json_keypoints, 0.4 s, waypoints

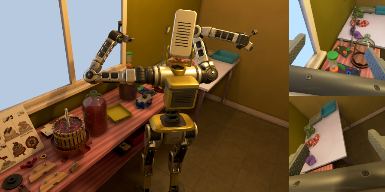R 190 -493 633, 74 -59 -33, -67 -65 -35, 110. L 437 277 601, 87 -43 -23, -48 -85 -24, 110. Base. Camera -1042 416 999, 84 -18 -52, -16 -98 7
{"right": {"points": [101.0, -423.0, 672.7, 233.5, -451.3, 656.1, 145.9, -535.7, 610.1]}, "left": {"points": [332.7, 328.4, 627.8, 406.4, 221.8, 585.1, 468.6, 331.7, 615.9]}, "base": [0.0, 0.0, 0.000]}

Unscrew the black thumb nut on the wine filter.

{"right": {"points": [101.3, -422.8, 672.6, 233.8, -451.1, 656.0, 146.3, -535.4, 610.0]}, "left": {"points": [348.6, 280.6, 615.0, 373.9, 146.8, 606.2, 474.5, 228.1, 619.2]}}
